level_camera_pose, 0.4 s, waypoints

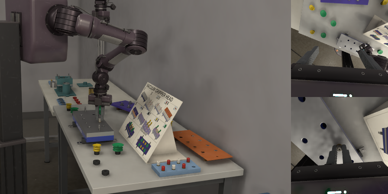R -207 550 1800, 0 100 0, 99 0 -16, 13. L -241 147 2063, 0 100 0, 64 0 -77, 110. Base. Camera 640, 1 23 97, 100 -4 0
R448638700500600500599500484013 L440537766500600500564500423110 B500500500

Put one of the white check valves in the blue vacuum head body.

R448639700500600500599500484003
